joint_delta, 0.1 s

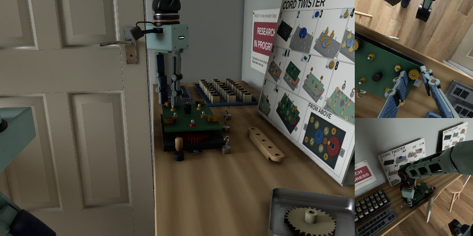R joints -42 21 -20 109 10 52 156, 439 191 65, 0 1 -100, -66 76 1, 33. Torso joints 283. Base. Camera 401 -610 261, 7 95 -30, 100 -8 -2

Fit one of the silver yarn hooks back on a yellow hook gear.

R501491502493494515486500
